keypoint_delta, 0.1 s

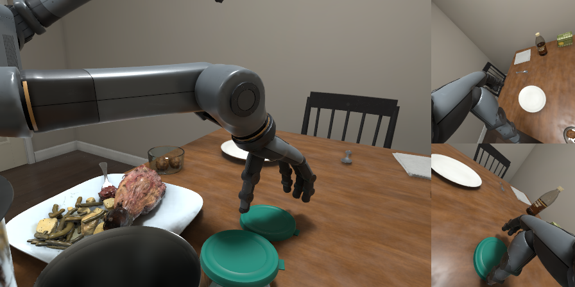R 107 241 443, 3 100 2, 85 -4 53, 96, tips 17 -9 123, 29 103 124, 6 104 124, -18 102 121. L -48 -139 785, 0 100 0, -96 0 -29, 96, tips 17 13 122, 29 -106 123, 6 -107 125, -18 -107 121. Camera 294, 1 31 95, 100 -4 0

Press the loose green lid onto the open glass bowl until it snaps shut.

R501514498501501500501500500t500490496i501509496m500510497r499511497 L500500500
